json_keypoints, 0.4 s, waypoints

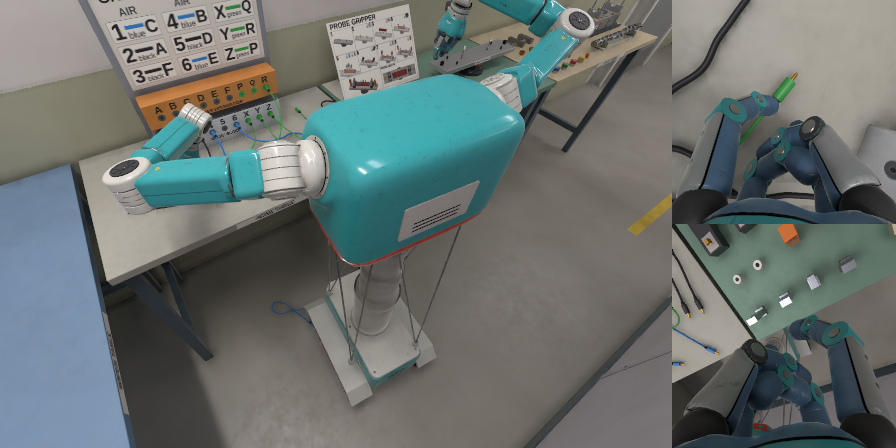R 400 -404 1118, 19 7 -98, -92 -33 -20, 0, tips 0 18 96, 15 0 123, 0 -16 67, -15 0 123. L 463 492 896, 14 47 -87, 25 83 50, 0, tips 0 -18 96, 15 0 123, 0 16 68, -15 0 123. Base. Camera -424 404 1597, 55 -29 -78, -45 -89 1
{"right": {"points": [377.6, -412.6, 1235.3, 409.6, -401.1, 1119.8, 391.1, -407.7, 1115.8], "thumb": [0.0, 17.9, 95.7], "index": [15.4, 0.0, 123.0], "middle": [0.0, -16.2, 67.0], "ring": [-15.4, 0.0, 123.0]}, "left": {"points": [445.4, 435.5, 999.7, 465.2, 500.7, 900.5, 460.2, 484.1, 890.5], "thumb": [0.0, -17.8, 95.6], "index": [15.2, 0.0, 123.4], "middle": [0.0, 15.9, 67.6], "ring": [-15.2, 0.0, 122.9]}, "base": [0.0, 0.0, 0.000]}

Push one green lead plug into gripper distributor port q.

{"right": {"points": [377.6, -412.7, 1235.2, 409.6, -401.1, 1119.7, 391.2, -407.7, 1115.7], "thumb": [0.0, 23.4, 84.5], "index": [15.3, 0.0, 123.0], "middle": [0.0, -16.0, 75.4], "ring": [-15.3, 0.0, 123.0]}, "left": {"points": [446.8, 441.1, 978.2, 466.7, 506.3, 879.0, 461.6, 489.7, 869.1], "thumb": [0.0, -23.8, 84.8], "index": [14.9, 0.0, 122.8], "middle": [0.0, 16.6, 75.9], "ring": [-15.1, 0.0, 123.0]}}
